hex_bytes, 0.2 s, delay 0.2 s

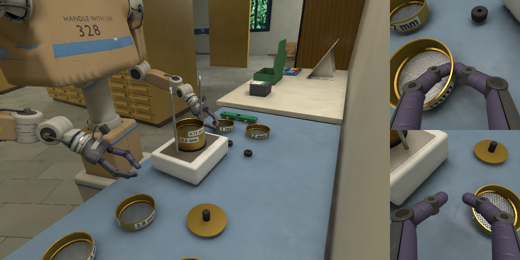R -201 369 509, 82 57 -3, -4 0 -100, 18, tips 0 -18 146, 0 17 147. L 67 431 895, 58 59 -56, -73 9 -67, 0, tips 0 4 145, 0 -8 146. Base. Camera 461, -3 44 90, 100 6 0

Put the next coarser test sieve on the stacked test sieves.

800800800800800800DB58008008008008008009617E06F9800800800FFA800800800800800800800800800
